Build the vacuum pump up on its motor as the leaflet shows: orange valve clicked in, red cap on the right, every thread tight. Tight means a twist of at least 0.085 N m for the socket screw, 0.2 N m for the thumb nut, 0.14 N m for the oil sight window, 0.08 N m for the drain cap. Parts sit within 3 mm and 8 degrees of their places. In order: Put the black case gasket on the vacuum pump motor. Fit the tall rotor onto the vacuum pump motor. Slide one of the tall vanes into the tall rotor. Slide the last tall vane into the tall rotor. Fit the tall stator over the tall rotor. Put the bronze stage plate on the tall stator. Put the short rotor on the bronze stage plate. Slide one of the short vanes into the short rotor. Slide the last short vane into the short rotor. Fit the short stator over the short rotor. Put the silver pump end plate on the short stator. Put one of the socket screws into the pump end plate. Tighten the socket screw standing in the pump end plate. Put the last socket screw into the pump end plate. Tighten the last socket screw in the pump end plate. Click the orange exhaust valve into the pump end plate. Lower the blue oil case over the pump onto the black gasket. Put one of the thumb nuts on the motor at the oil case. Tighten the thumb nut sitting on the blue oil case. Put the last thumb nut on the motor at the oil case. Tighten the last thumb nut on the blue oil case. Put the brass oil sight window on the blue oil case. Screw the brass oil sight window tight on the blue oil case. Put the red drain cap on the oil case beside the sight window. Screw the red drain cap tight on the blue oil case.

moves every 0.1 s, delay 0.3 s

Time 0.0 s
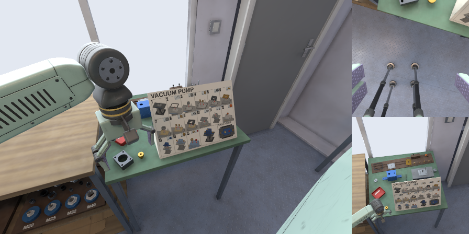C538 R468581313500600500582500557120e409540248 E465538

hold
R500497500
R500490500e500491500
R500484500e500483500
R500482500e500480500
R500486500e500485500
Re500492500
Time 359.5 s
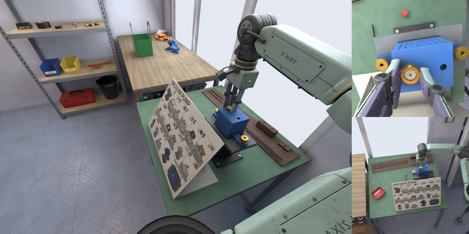C542 R552580356500600500510500400026e578540272 E500542

R499500501500559500500e501503502
R499500501500558500500e502505502
R499500502500560500500e500500501
R499500502500559500500e501503502
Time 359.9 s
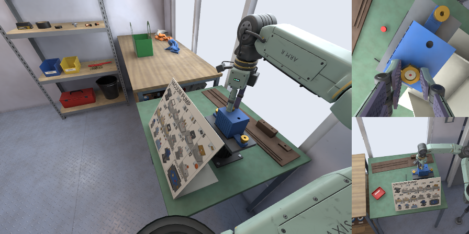C542 R552580356500600500432500426026e577537271 E500542

R500500502500559500500
R500500502500559500500e500500500
R500500502501558500500e499498500
R500500502501560500500e501503501
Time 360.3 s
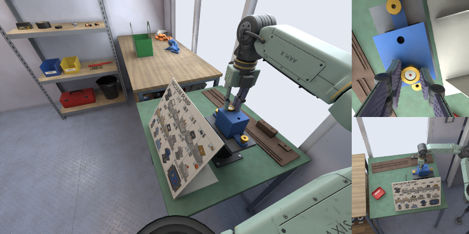C542 R552580356500600500400500502026e577538272 E500542

R500500502500560500500e499498500
R501500502500559500500e501503502
R501500501500555499500
R501500501500535499500
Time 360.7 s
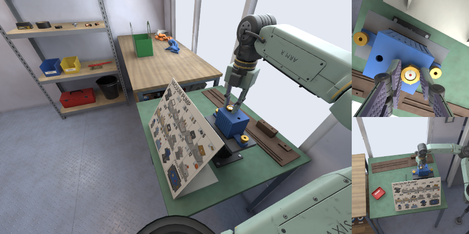C542 R552580356500600500435500576026e577537271 E500542

R501500501500515499500
hold
R501500501500502500500
R501500501500502500511
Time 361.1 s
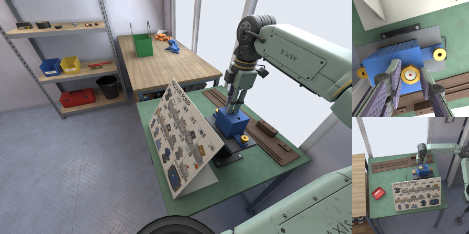C542 R552580356500600500491500600026e576536271 E500542

hold
hold
hold
hold
hold
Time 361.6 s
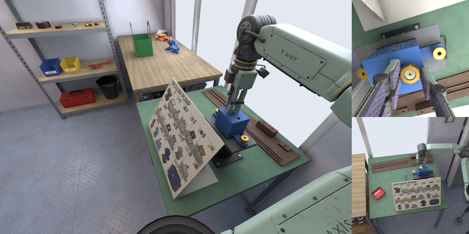C542 R552580357500600500492500600033e576536271 E500542

R501489500500499500500e499500502
R503480501500497500500e499502505
R509482504500492500500e500505507
R517492507500486500500
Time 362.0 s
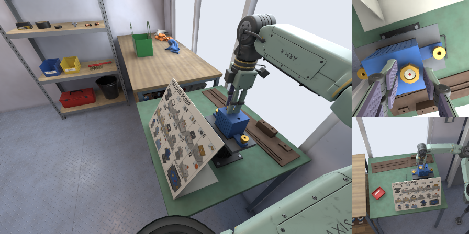C542 R552580356500600500493500600038e576536271 E500542

R526499511500479500500
R533502514500472500500
R536507514500466499500
R533513514500463499500
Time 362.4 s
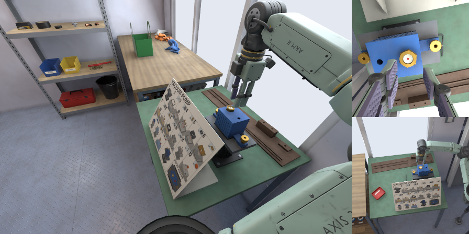C542 R557574359500600500478500598038e576537273 E500542

R526522511500462500500
R519531508501461500500
R512537505501462499500
R508541503501462499500
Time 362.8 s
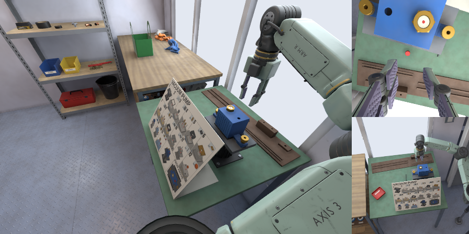C542 R571577364500600500435500576038e577543278 E500542

R506543503500461500500e508522495
R507544502500461500500e507521497
R507542502500462500500
R506543502500462500500
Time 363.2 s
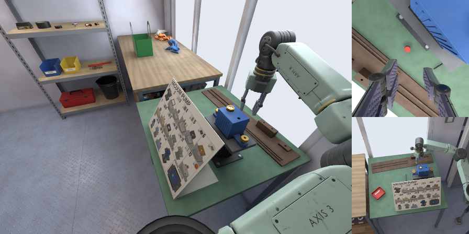C542 R576593366500600500405500530038e581553279 E500542

R506541503501463500500
R505538502501466500500
R502532501500474500500
R500528499500482500500
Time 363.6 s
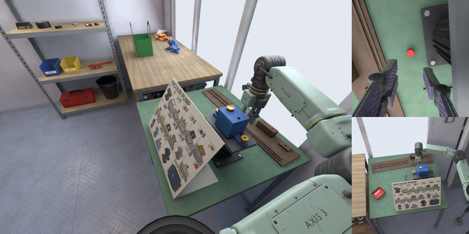C542 R578611367500600500403500475038e583562278 E500542

R497524498500490500500
R495520496
R495513497
hold
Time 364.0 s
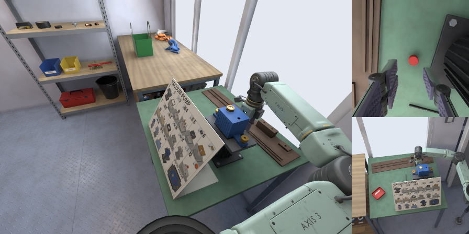C542 R579624367500600500417500444038e584570278 E500542

hold
hold
hold
R500509500
R500519500
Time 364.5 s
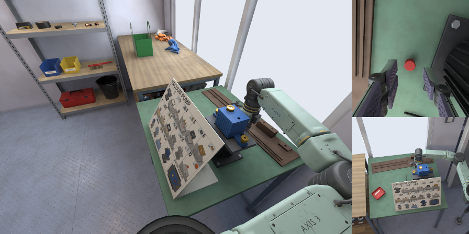C542 R578629367500600500418500443038e585573276 E500542

R500522500
R500518500
R501510500
hold
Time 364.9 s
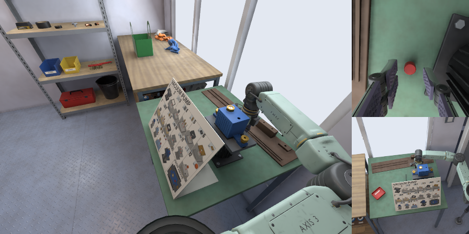C542 R578634367500600500418500443038e585574276 E500542

R500500500
R499500500501500500462
hold
R500500500500500500500
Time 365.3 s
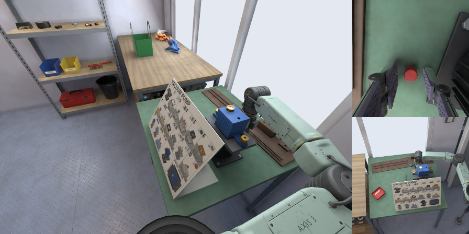C542 R578637367500600500418500443038e585577276 E500542

hold
hold
hold
hold
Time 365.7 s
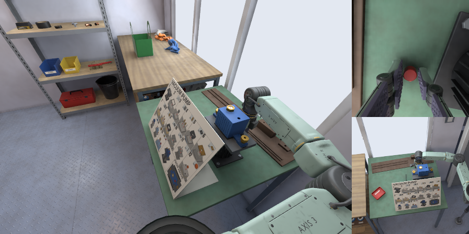C542 R578637367500600500418500443019e585577276 E500542

hold
hold
hold
R502493501
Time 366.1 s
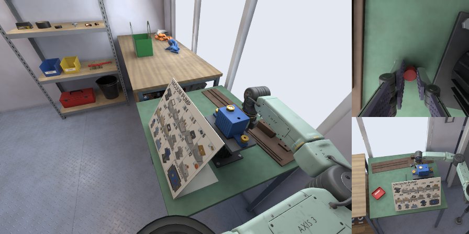C542 R578637367500600500418500443017e585577276 E500542

R503485502
R504481503
R504482503
R503483502500498500500
R502482502500496500500
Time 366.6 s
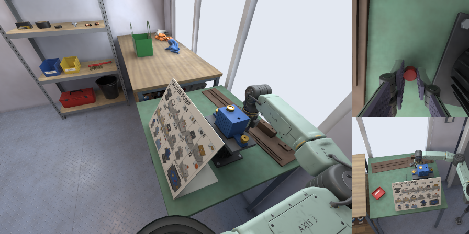C542 R578634367500600500418500443017e585575276 E500542

R501478500500490500500
R500475499500483500500
R498469497500474500500
R497465496500467500500
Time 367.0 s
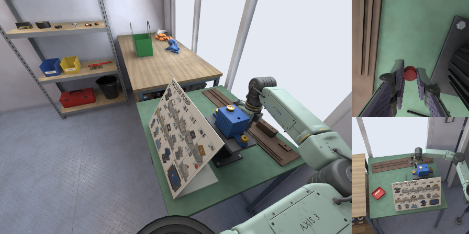C542 R580627368500600500420500441017e584572277 E500542

R496462496500463500500
R496460496499462500500
R495459496499461500500e495474499
R495460496500461500500e494471499
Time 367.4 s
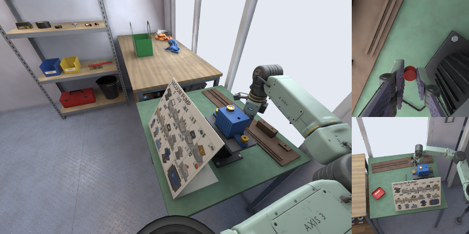C542 R579614367500600501445500417017e584566277 E500542

R496460495500461500500e494477501
R496459495500460500500
R495460495499461500500e493481502
R494462495499461500500e491474500
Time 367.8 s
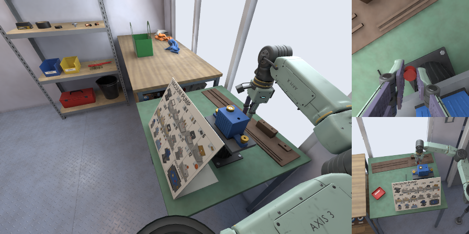C542 R577598365500600500496500400017e582556277 E500542

R491466492500461500500e493478497
R487471487500461500500
R482480481500461500500
R477486476499461500500
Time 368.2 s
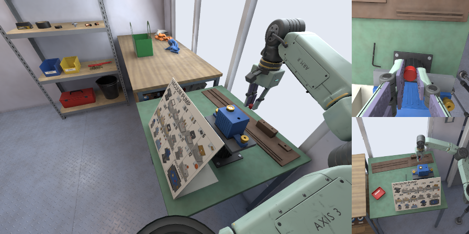C542 R575581363500600500550500414017e579547277 E500542

R474493473499463501500
R473498472499465501500
R476501475499470501500e505497480
R481503480499477500500e502492482
